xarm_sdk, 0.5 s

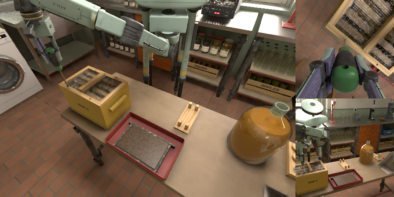R 556 -467 367, 0 0 -100, -24 97 0, 31. Base. Camera 1078 -5 686, -70 -9 -71, -12 99 -1
arm.set_servo_cartesian([556.4, -467.3, 367.3, -179.9, 0.0, -166.4])
arm.set_gripper_position(217)
base.move(0.0, 0.0, 0.0)

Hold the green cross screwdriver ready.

arm.set_servo_cartesian([557.6, -465.7, 364.2, -180.2, -0.2, -231.9])
arm.set_gripper_position(103)
base.move(0.0, 0.1, 0.0)
